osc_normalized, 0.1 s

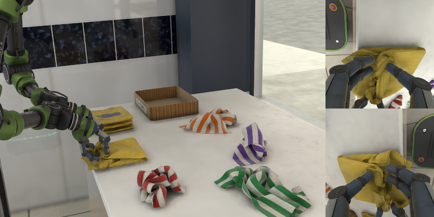R 299 -110 52, 42 9 -90, -91 8 -41, 23, tips 0 -20 145, 12 19 146, -12 19 146. L 299 12 52, 42 -10 -90, 91 8 41, 22, tips 0 20 145, 12 -19 146, -12 -19 146. Base. Camera 137 -1485 644, 27 91 -30, 95 -30 -5

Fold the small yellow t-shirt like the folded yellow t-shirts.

[-0.006, -0.001, 0.000, 0.000, 0.010, 0.013, 0.59, 0.000, 0.007, -0.004, 0.000, 0.000, 0.000, 0.000, 0.000, 0.000, -0.005, 0.000, -0.003, 0.001, 0.009, -0.012, 0.59, 0.000, -0.007, -0.006, 0.000, 0.000, 0.000, 0.000, 0.000, 0.000, 0.000, 0.000, 0.000]
